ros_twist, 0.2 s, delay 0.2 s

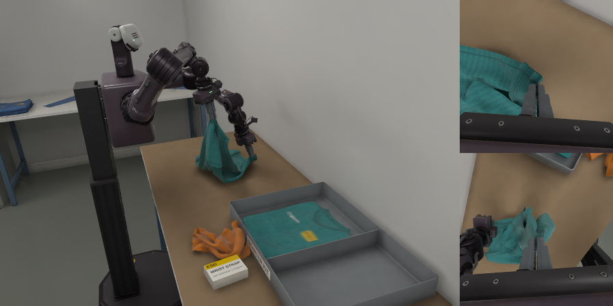R 367 -186 1174, 18 1 -98, -85 -50 -16, 2. L 582 -51 907, 31 0 -95, 27 -96 9, 2. Base. Camera 13 -1600 1645, 26 88 -40, 95 -30 -5

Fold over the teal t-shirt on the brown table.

right_twist: {linear: {x: 0.045, y: -0.062, z: 0.063}, angular: {x: 0.07, y: -0.19, z: -0.25}}
right_gripper: {position: 0.005}
left_twist: {linear: {x: -0.022, y: 0.081, z: 0.104}, angular: {x: -0.14, y: -0.05, z: 0.41}}
left_gripper: {position: 0.002}
cmd_vel: {linear: {x: 0.000, y: 0.000}, angular: {z: 0.00}}
